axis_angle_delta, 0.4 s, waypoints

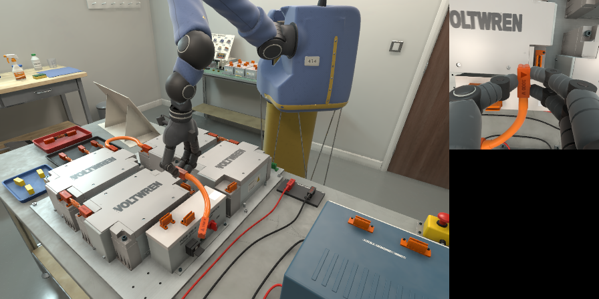R 676 -658 92, -8 -9 -99, -73 69 0, 13, tips 0 -19 176, 15 16 177, -15 17 178. Base. Camera 1341 -595 538, -86 10 -50, 11 99 0

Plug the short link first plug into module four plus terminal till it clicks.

position: 0.0 0.1 0.1; rotation: 0.46 -0.87 -0.15 0.2; gripper: 0.0; thumb: 0.0 2.1 -1.0; index: 0.0 -1.5 -0.6; middle: 0.0 -1.9 -0.8
